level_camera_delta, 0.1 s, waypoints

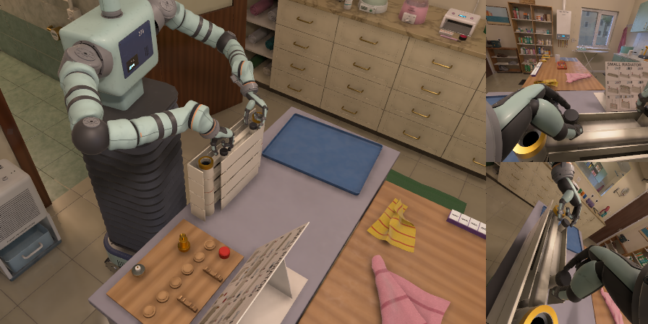R -31 870 956, -1 100 -1, 88 1 47, 21, tips 12 16 104, 13 63 105, 5 37 57. L 70 868 1096, -27 67 -70, -93 0 36, 21, tips 13 -15 104, 13 -63 105, 5 -36 62. Base. Camera 1968, 3 69 72, 100 -4 0

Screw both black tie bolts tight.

R501499500501431500501t500499500i500501500m500500505 L501500500501500500500t500500500i500501500m500500500 B500500500
